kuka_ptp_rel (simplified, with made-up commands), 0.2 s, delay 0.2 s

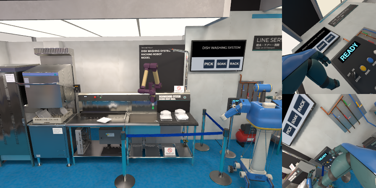R joints 13 57 23 123 100 -62 85, 490 -231 1297, 8 100 -5, 96 -9 -27, 96, tips 15 -12 123, 21 106 124, 4 106 125. L joints 17 45 -29 127 -38 -48 68, 612 181 1127, 91 2 -42, -42 11 -90, 60, tips 15 -9 125, 21 -84 126, 4 -84 125. Torso joints 666. Base. Camera -2415 1323 2010, 96 16 -24, 16 -99 -1

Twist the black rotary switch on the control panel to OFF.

R: PTP_REL {A1 0.05, A2 0.04, A3 -0.01, A4 -0.02, A5 0.01, A6 -0.01, A7 0.04}
L: PTP_REL {A1 1.05, A2 -2.95, A3 -3.70, A4 -8.44, A5 -20.39, A6 2.51, A7 7.57}
